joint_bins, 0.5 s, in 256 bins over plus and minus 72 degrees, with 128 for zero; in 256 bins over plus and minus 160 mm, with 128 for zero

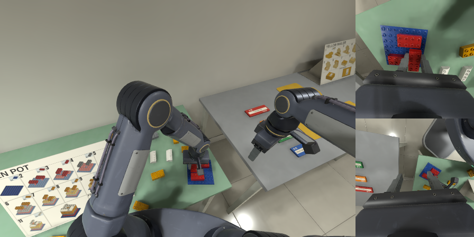R joints -4 0 4 112 -21 72 -26, 346 -244 294, 0 0 -100, -65 76 0, 66. L joints -39 56 -7 105 -20 33 59, 381 -37 52, 0 0 -100, -10 99 0, 30. Torso joints 507. Base. Camera 51 7 759, 67 7 -74, 10 -99 0

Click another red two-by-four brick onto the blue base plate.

128 128 128 128 128 128 128 153 128 133 127 127 128 124 129 0 128 128 128 128
